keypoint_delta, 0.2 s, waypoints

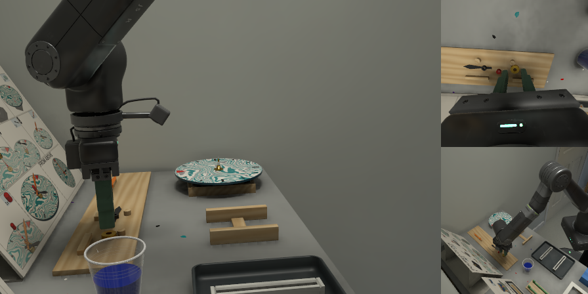R -173 232 578, 0 100 0, 25 0 -97, 28. Camera 275, -1 23 97, 100 3 0

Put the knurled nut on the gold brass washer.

R501513499
